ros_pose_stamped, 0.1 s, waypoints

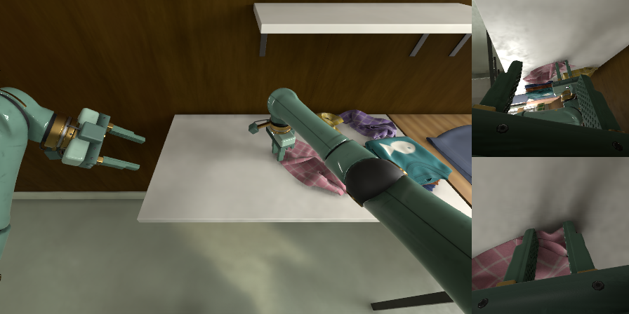R 647 -148 778, 1 -9 -100, 95 30 -2, 29. L 500 242 940, 25 -67 -70, 94 0 34, 61. Base. Head 0 48. Camera 190 0 1269, 67 0 -74, 0 -100 0
right_pose: {position: {x: 0.6466, y: -0.1479, z: 0.7784}, orientation: {x: 0.589, y: 0.807, z: -0.035, w: 0.032}}
right_gripper: {position: 0.0289}
left_pose: {position: {x: 0.4997, y: 0.2416, z: 0.9404}, orientation: {x: 0.695, y: 0.606, z: -0.137, w: 0.362}}
left_gripper: {position: 0.0605}
base: {forward: 0.0000, left: 0.0000, turn_left: 0.000}
head: {pan: 0.002, tilt: 0.836}

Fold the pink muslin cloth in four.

right_pose: {position: {x: 0.6465, y: -0.1480, z: 0.7745}, orientation: {x: 0.585, y: 0.810, z: -0.033, w: 0.029}}
left_pose: {position: {x: 0.4998, y: 0.2421, z: 0.9398}, orientation: {x: 0.695, y: 0.606, z: -0.138, w: 0.362}}
base: {forward: 0.0001, left: 0.0006, turn_left: 0.000}
head: {pan: -0.002, tilt: 0.836}
